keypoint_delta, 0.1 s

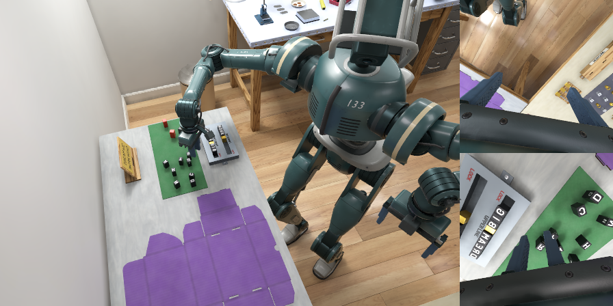R -167 971 822, 1 100 0, -39 0 -92, 26. L 387 790 384, 0 100 0, 66 0 -75, 110. Base. Camera 1031, -3 77 64, 100 4 0

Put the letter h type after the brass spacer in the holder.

R461500465484500505514500498 L500500500 B500500500
